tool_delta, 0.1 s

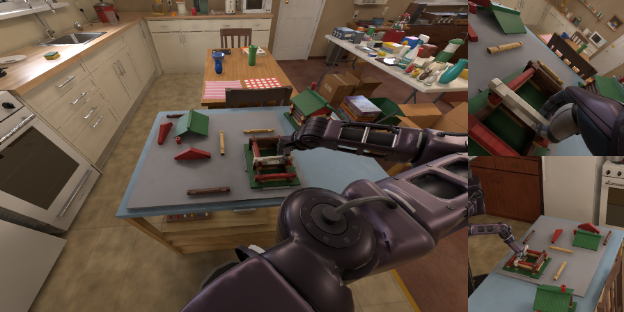R 181 446 384, -3 99 -10, -10 9 99, 13, tips 12 26 104, 20 51 106, 5 52 105, -8 36 47, -18 35 43. Base. Head -45 49. Camera 1356, 0 76 65, 100 0 0

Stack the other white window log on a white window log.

R500500499498497504487t502514496i499493498m499493497r500499501l500500500 B500500500
